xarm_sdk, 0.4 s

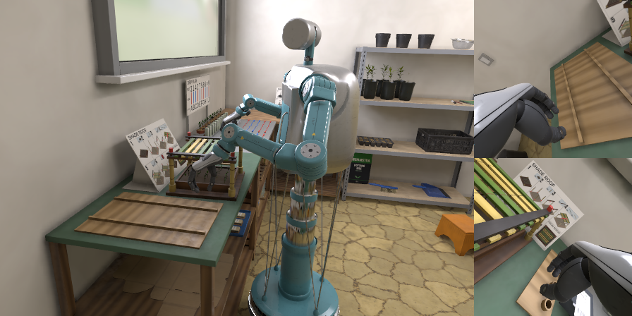R 359 -406 986, 1 0 -100, 100 -10 1, 26, tips 15 26 125, 21 67 126, 4 67 125. L 441 330 982, 0 0 -100, -99 -17 0, 28, tips 15 -25 124, 21 -68 125, 4 -68 125. Base. Camera 342 1407 1456, -2 -95 -32, -100 1 3
right.set_servo_cartesian([359.2, -406.1, 986.4, 179.6, 0.1, 84.5])
right.set_gripper_position(231)
right.move_thumb(15.0, 26.3, 124.6)
right.move_index(20.9, 67.5, 125.7)
right.move_middle(4.4, 67.3, 125.3)
left.set_servo_cartesian([441.1, 329.9, 982.2, 179.9, 0.0, -80.4])
left.set_gripper_position(244)
left.move_thumb(14.9, -25.5, 124.0)
left.move_index(21.0, -67.9, 125.3)
left.move_middle(3.9, -68.3, 125.4)
base.move(0.0, 0.0, 0.0)

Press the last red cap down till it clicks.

right.set_servo_cartesian([360.2, -410.1, 981.9, 179.7, 0.0, 80.1])
right.set_gripper_position(228)
right.move_thumb(14.9, 26.6, 124.5)
right.move_index(21.0, 67.4, 125.8)
right.move_middle(4.4, 67.2, 125.3)
left.set_servo_cartesian([441.1, 329.8, 981.9, 179.9, 0.0, -80.4])
left.set_gripper_position(246)
left.move_thumb(14.9, -25.2, 124.5)
left.move_index(21.1, -67.8, 125.4)
left.move_middle(3.8, -68.2, 125.4)
